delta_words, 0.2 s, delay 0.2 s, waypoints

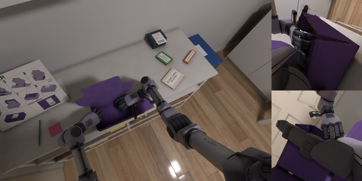R -61 843 255, -39 88 -27, -82 -46 -35, 17, tips 111 51 64, 24 81 126, 5 85 123, -14 82 121, -41 110 97. L -253 802 201, -20 77 60, -92 6 -38, 10, tips 16 -36 122, 22 -61 124, 5 -63 123, -12 -64 121, -32 -66 109. Base. Camera 1662, 0 91 42, 100 0 0

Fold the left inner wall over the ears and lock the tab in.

R right 2 down 7 near 6 tipnear 1 tipright 2 close 2t500501500i500497499m500499500r500497500l500500500 L left 3 up 1 away 6 tipaway 13 tipleft 6 close 1t500498499i500500500m500500500r500500500l500500500 B501500500
